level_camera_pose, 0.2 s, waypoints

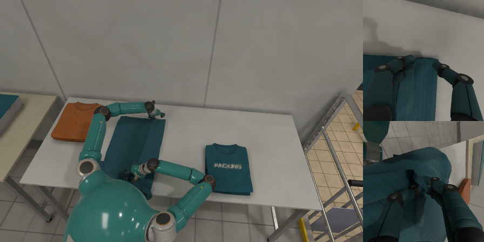R -275 1254 672, -72 70 4, -66 -70 27, 0, tips 0 -7 146, 12 5 148, -12 5 147. L -125 1271 1177, 18 87 46, 98 -17 -7, 36, tips 0 27 145, 12 -26 147, -12 -26 147. Base. Camera 1332, 3 74 67, 100 -4 0
R431813418428570504434430527000t500500500i500500500m500500500 L469818544518587546598483493036t500500500i500500500m500500500 B500500500

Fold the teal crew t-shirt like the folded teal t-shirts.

R428818417426567505437427527000t500531480i500473484m500476486
